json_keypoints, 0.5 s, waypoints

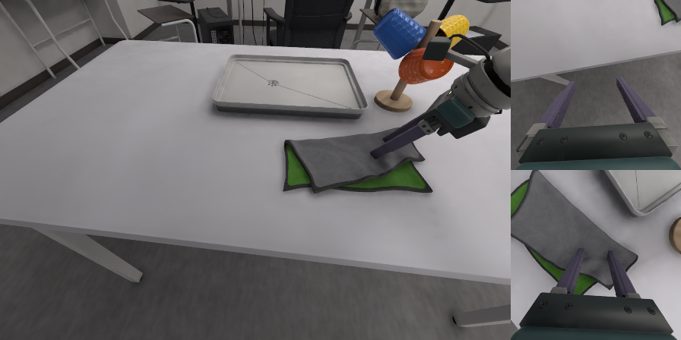R 241 -429 19, 41 5 -91, 11 -99 0, 45. L 348 115 137, 35 -43 -83, -77 -64 1, 80. Camera 161 -48 298, 51 -40 -76, -62 -79 0
{"right": {"points": [191.6, -434.9, 128.4, 237.9, -397.0, 19.4, 244.9, -461.6, 19.2]}, "left": {"points": [305.2, 166.0, 236.6, 309.2, 82.5, 137.1, 385.9, 146.6, 136.6]}}

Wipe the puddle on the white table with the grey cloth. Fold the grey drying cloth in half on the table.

{"right": {"points": [196.5, -404.0, 125.0, 241.6, -366.7, 15.3, 248.3, -431.3, 15.3]}, "left": {"points": [304.8, 166.6, 235.7, 308.6, 82.8, 136.3, 385.3, 147.1, 135.5]}}
